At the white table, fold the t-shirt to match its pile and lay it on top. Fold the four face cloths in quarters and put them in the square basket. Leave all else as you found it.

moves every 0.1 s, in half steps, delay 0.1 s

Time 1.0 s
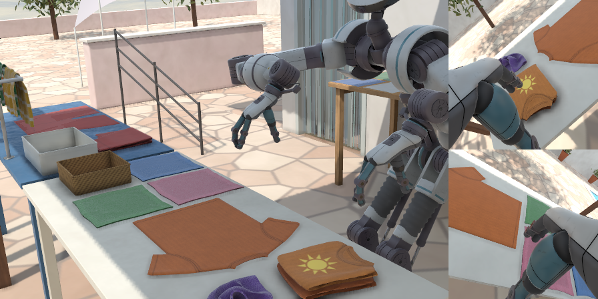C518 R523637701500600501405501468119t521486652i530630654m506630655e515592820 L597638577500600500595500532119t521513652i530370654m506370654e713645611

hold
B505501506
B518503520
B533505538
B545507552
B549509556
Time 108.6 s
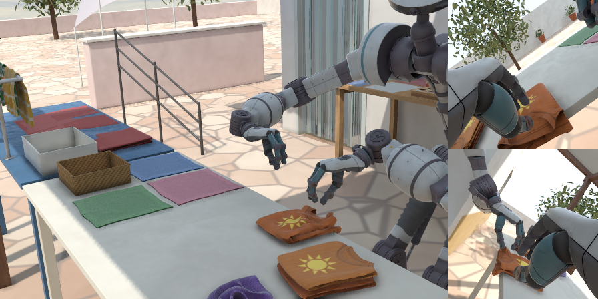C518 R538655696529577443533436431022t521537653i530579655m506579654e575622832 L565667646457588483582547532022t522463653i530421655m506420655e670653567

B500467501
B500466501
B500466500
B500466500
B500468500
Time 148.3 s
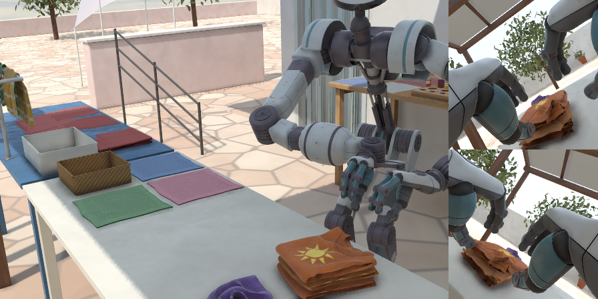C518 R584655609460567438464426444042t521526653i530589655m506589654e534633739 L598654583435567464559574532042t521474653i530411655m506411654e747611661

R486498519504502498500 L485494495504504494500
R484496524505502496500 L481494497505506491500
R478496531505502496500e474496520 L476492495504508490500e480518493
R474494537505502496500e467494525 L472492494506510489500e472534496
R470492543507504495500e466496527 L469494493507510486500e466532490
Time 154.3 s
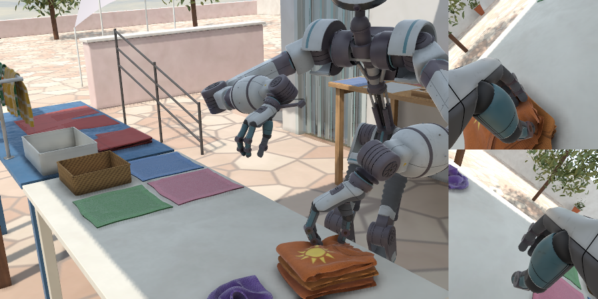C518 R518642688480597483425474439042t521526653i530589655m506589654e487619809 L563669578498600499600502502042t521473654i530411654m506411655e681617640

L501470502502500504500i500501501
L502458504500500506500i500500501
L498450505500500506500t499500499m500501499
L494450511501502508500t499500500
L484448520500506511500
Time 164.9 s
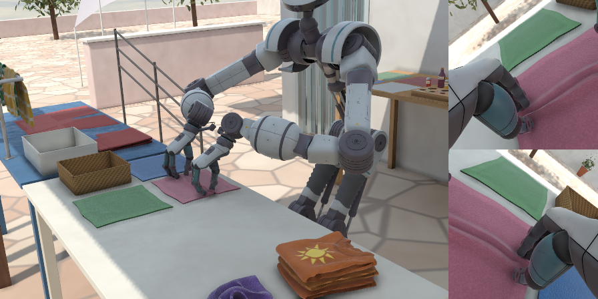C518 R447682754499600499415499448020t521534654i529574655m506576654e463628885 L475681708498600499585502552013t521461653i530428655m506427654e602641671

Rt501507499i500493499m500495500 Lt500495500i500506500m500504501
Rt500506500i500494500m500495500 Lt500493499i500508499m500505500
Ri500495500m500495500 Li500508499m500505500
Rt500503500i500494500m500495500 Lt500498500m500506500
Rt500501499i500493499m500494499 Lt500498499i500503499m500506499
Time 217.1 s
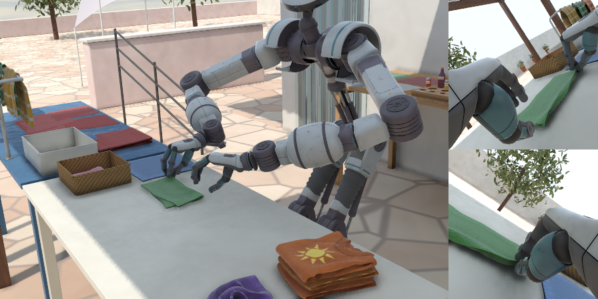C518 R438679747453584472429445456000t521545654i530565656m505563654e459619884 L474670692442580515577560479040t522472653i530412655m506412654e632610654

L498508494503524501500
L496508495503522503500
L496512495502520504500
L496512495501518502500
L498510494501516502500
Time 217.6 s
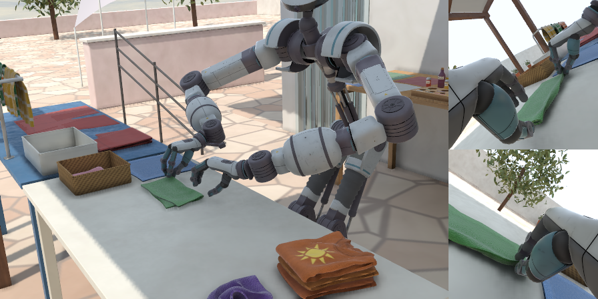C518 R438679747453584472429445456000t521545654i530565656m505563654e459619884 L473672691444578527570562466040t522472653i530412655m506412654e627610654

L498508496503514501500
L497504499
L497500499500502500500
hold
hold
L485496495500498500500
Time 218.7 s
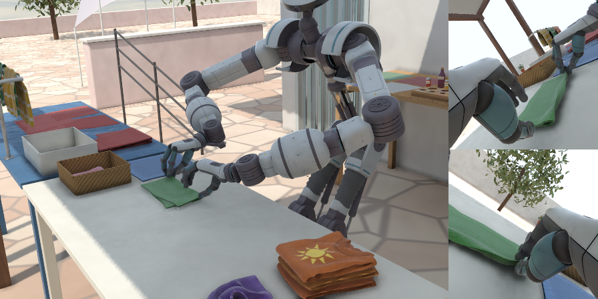C518 R438679747453584472428445456000t521545654i530565656m505563654e459619884 L461672687445579527571561465040t522472653i530412655m506412654e614609654

L442504485498494496500
L446510490498494496500
L453512491497494499500
L463514494
L479510496
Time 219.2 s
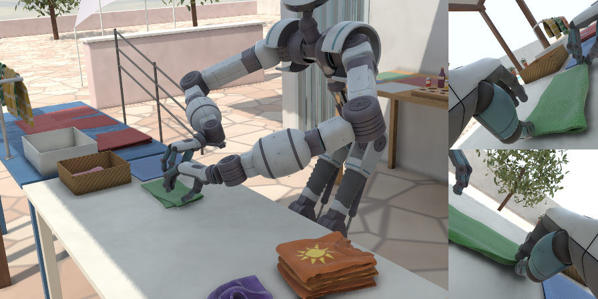C518 R438679747453584472428445456000t521545654i530565656m505563654e459619884 L448674684446581524574559467040t522472653i530412655m506412654e601610656

hold
hold
L502498499500498500500
hold
hold
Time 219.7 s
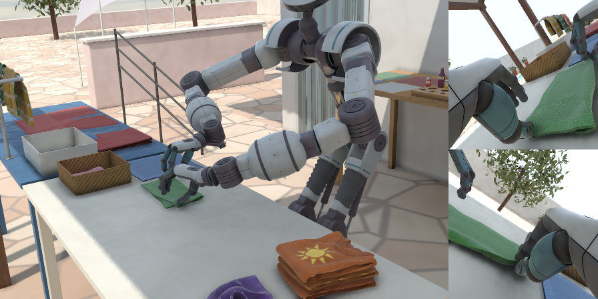C518 R438679747453584472429445456000t521545654i530565656m505563654e459619884 L446674684446581524574559468040t522472653i530412655m506412654e600610656

L500506500
L500512500
L501514502
L501514502
Lt500502501
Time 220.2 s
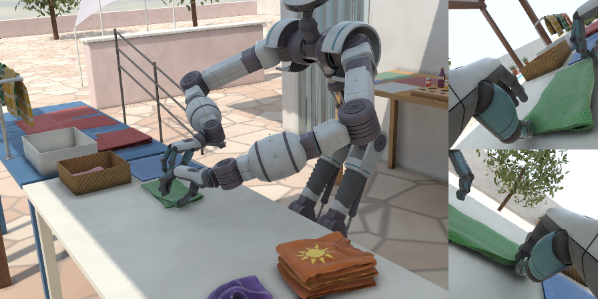C518 R438679747453584472429445456000t521545654i530565656m505563654e459619884 L447676684446581524574559468038t521470652i530412655m506412654e600612657

L498508501t500504501
Lt500506501
Lt500507501
Lt500507502
Lt500508502
Lt500508502
L496510500t500509501
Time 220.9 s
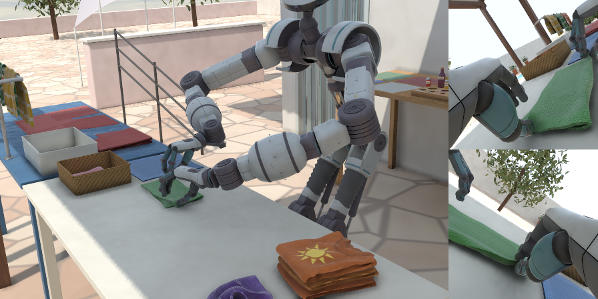C518 R439679747453584472429445456000t521545654i530565656m505563654e459619884 L447676684446581524574559468037t522469653i530412655m506412654e600611657

L492510497
L487510495t499510501
L482510492
L479512491t497510501
L479512491t496510501
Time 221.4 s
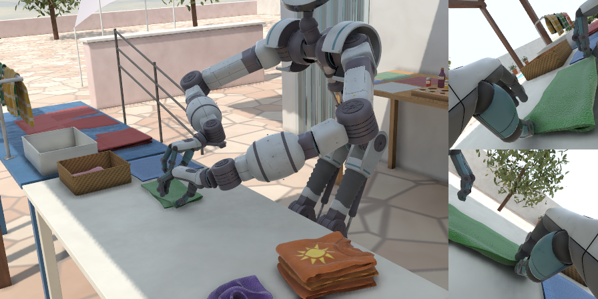C518 R439679747453584472429445456000t521545654i530565656m505563654e459619884 L444676683446581524574559468039t524471653i530412655m506412654e597611657

L480512493t495510501
L477512492
L478512494t494510500
L481512495
L488512496
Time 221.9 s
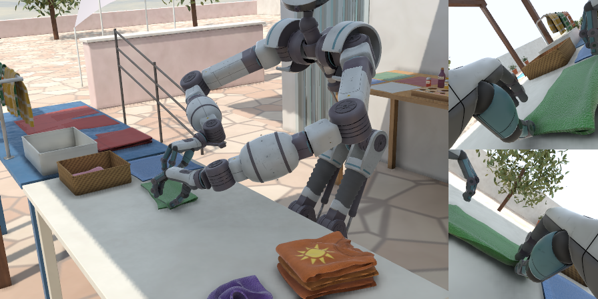C518 R439679747453584472429445456000t521545654i530565656m505563654e459619884 L439676681446581524574559468040t522472653i530412655m506412654e592611659

L493512499
Lt495509501
hold
hold
L499498498t496511501i500498500m500498500
L503484497498496501500t496512501
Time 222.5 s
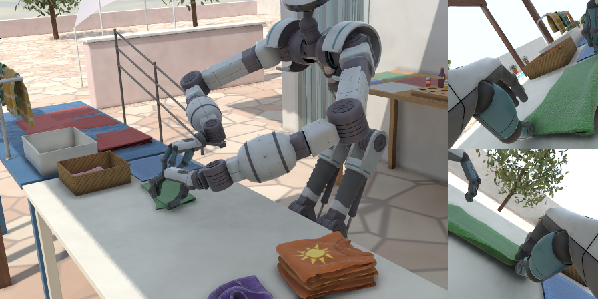C518 R439679747453584472429445456000t521545654i530565656m505563654e459619884 L438675681446581524574559468043t519475653i530411655m506411654e592611658

L506480498499492503500
L509482501501490502500t499504500
L512486502500488500500t502496499
L511490500498484496500t503492499
L512494497498478494500t503492499
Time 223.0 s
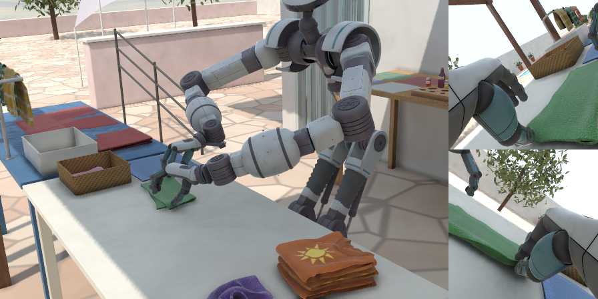C518 R438679747453584472429445456000t521545654i530565656m505563654e459619884 L441671680445582517578558476049t519479653i530410655m506410654e597607656

L513494499498474494500t502495500
L515496500499472492500
L517494499498470490500
L517494499499468487500
L516496498499466487500
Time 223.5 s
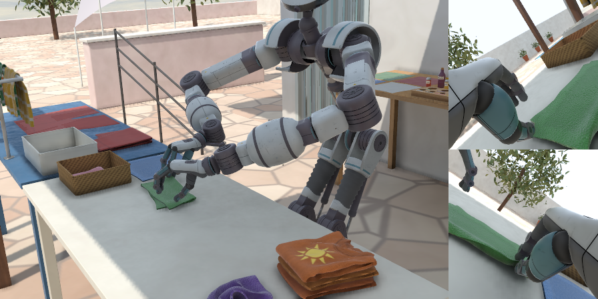C518 R438679747453584472429445456000t521545654i530565656m505563654e459619884 L445670679449586502586551498044t521474653i530410655m506410654e598595653

L514496498499466487500
L515498500500468485500e476452499
L515496500502472484500e472452501
L513496499503474486500e473460503
L513498499502474484500
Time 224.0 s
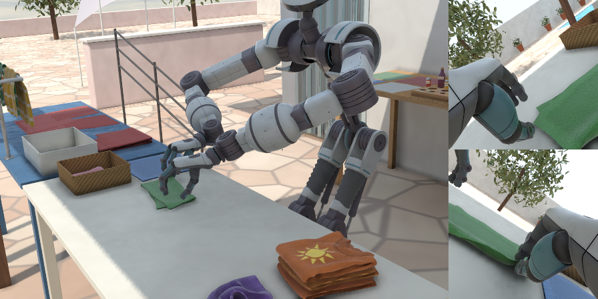C518 R438679747453584472429445456000t521545654i530565656m505563654e459619884 L450670678462592490589540524044t521474653i530410655m506410654e593584652

L511494500504474483500
L511496500506476482500
L510496498506478484500
L511496500506480484500
L511498500506482484500
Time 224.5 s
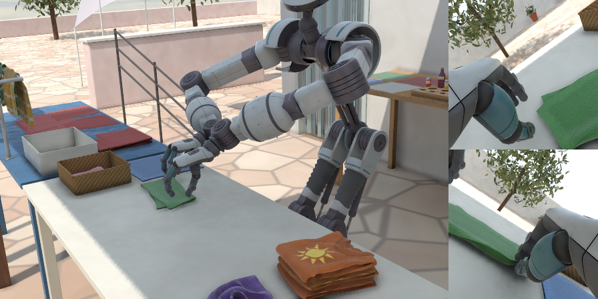C518 R438679747453584472429445456000t521545654i530565656m505563654e459619884 L454669678478597489586525545044t521474653i530410655m506410654e587577654

L509498501507482486500
L508498499505484487500
L506500500506486489500e481482506
L504500498507490491500
L504498498504494494500
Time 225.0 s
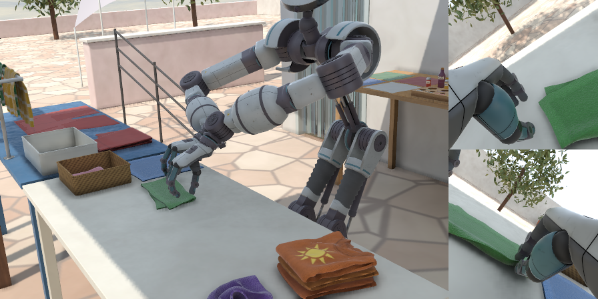C518 R438679747453584472429445456000t521545654i530565656m505563654e459620884 L457669678489599493581513557044t521474653i530410655m506410654e583573655

hold
hold
hold
hold
L492502506508504503500m500499500
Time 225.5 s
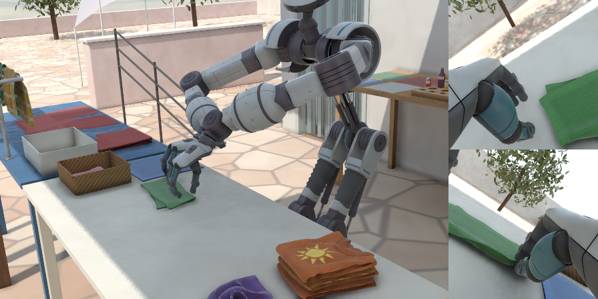C518 R438679747453584472429445456000t521545654i530565656m505563654e459620884 L458669678491599494580511559044t521474653i530410655m506410654e582573655

L486506512518506508500t501495499i500503499m500501500
L483510516524508512500t500499500i500501500
L481512517527510513500t500498500i500501500m500501500
L481514517526508511500t500492499i500505500m500502500e512518497
L483518516524508510500t500499500i500500501m500500501e506518500
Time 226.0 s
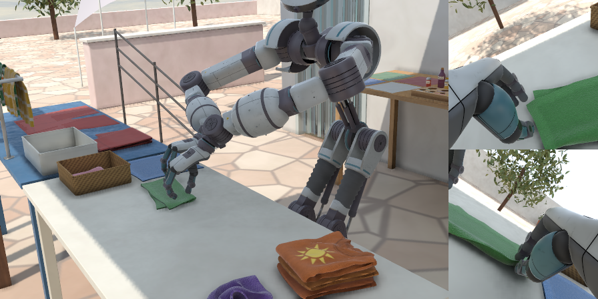C518 R438679747453584472429445456000t521545654i530565656m505563654e459619884 L452672683483597515584506555038t521470653i530413654m506411654e586578654

L486522512519506509500t500502500i500499500m500501500e504520500
L491526510514504507500i500498500
L495522504509502505500m500501500
L499524503
L498522501
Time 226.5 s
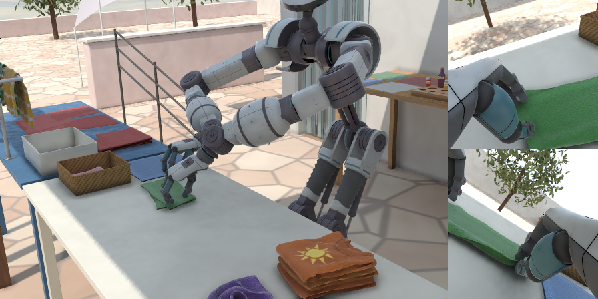C518 R438679747453584472429445456000t521545654i530565656m505563654e459619884 L450678686479594527585504552039t521472653i530412655m506412655e586583655

L498518501
L500512500
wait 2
Lt500501501
Lm500499500
hold
Lt500498500i500501500m500501500
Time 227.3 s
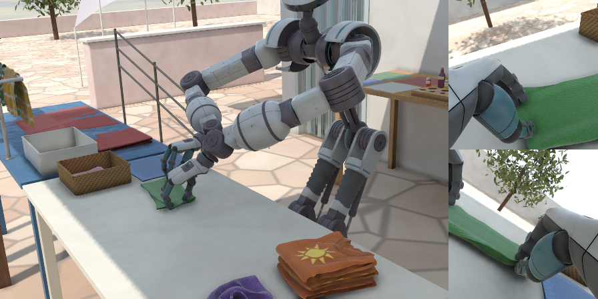C518 R438679747453584472429445456000t521545654i530565656m505563654e459619884 L450680686479594527585505552039t521472654i530412655m506412654e585585655

L503504501t500495500i500505500m500504500
Lt500494500
L503504501t500494500i500505500m500504500
L503504501t499495499i500505500m500504500
L503504501t499495499i500505500m500504500
L503504501t499495500i500505500m500504501
